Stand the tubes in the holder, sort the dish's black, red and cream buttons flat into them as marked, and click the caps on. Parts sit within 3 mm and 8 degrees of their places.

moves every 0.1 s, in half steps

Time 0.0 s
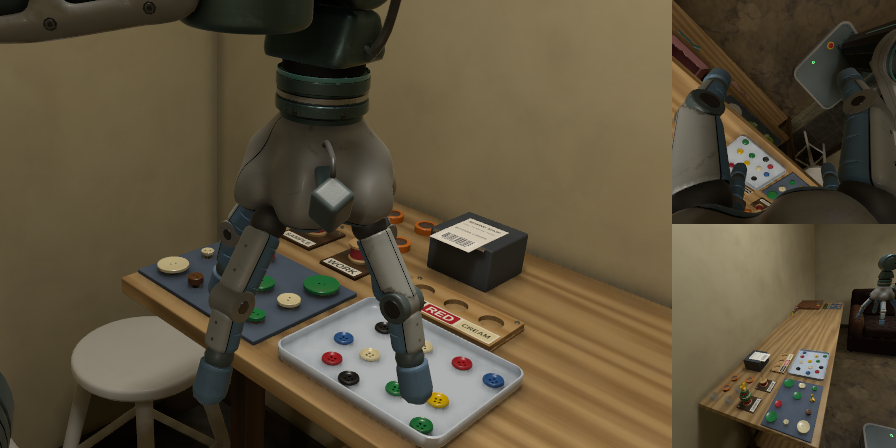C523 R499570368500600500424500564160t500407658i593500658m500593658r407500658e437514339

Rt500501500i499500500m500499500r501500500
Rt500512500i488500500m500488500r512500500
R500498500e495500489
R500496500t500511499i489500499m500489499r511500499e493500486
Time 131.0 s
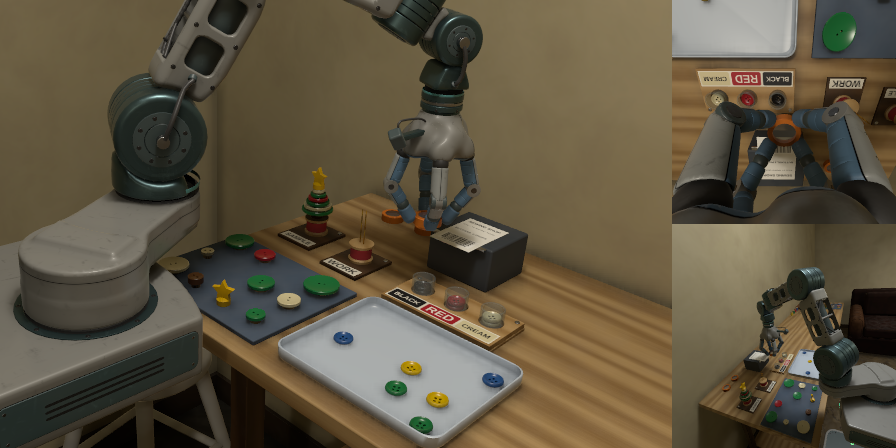C523 R541604508500600500497500600035t500474656i527500657m500528657r473500657e472511493

R501502483
Rt500526486
hold
hold
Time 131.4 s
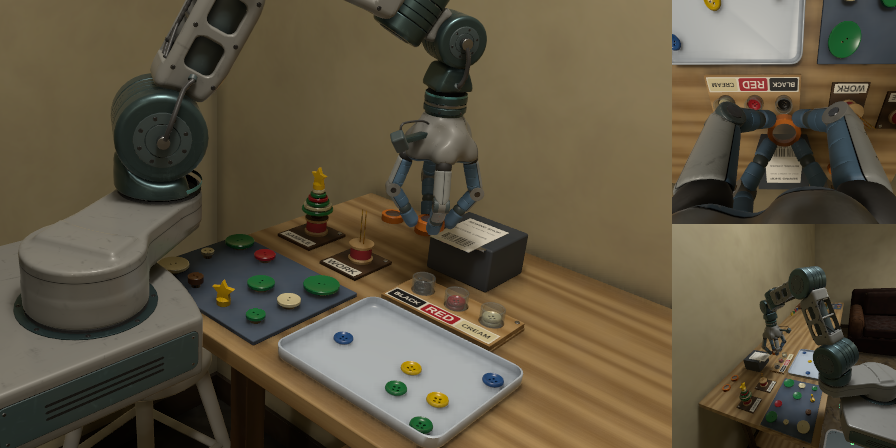C523 R541604506500600500498500600035t500474656i527500657m500528657r473500657e472510492

hold
hold
R498504504
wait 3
R498526504
R499550503
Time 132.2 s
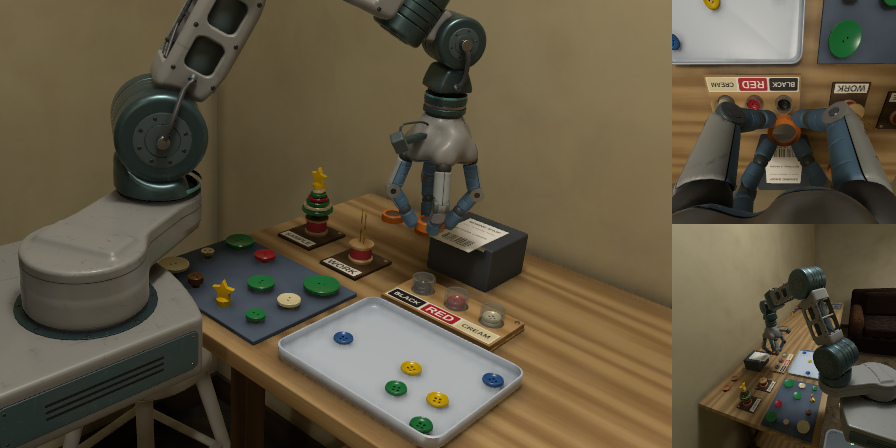C523 R541606506500600500498500600035t500474656i527500657m500528657r473500657e473511493

R499568503
R501574502
R498570501
R498560501
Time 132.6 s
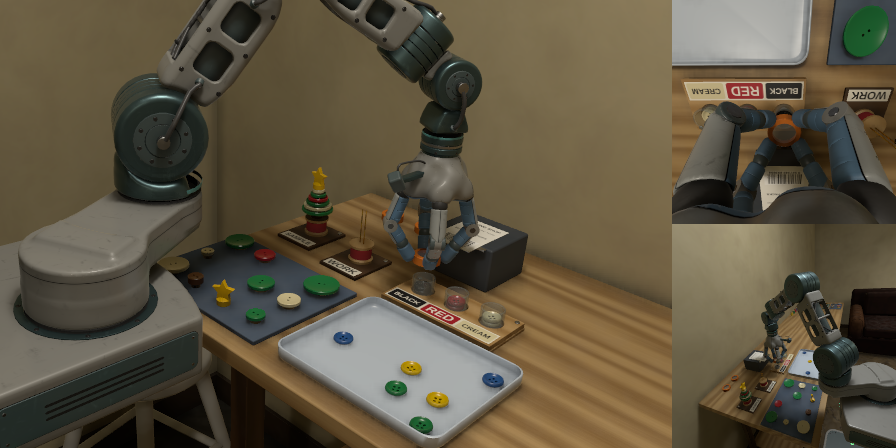C523 R542620506499600500498500600035t500474656i527500657m500528657r473500657e479515494

R498544501
R497530502
R498516504
hold
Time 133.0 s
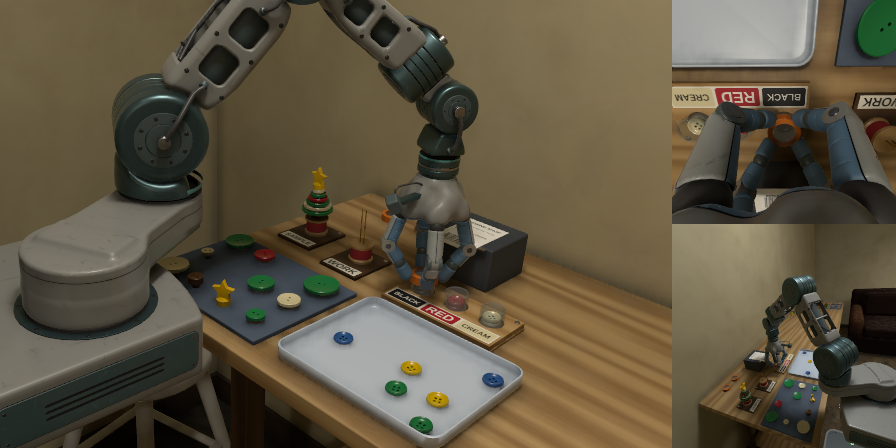C523 R542627506500600500498500600035t500474656i527500657m500528657r473500657e482517495

hold
hold
R498506501
R498510501
R497516502
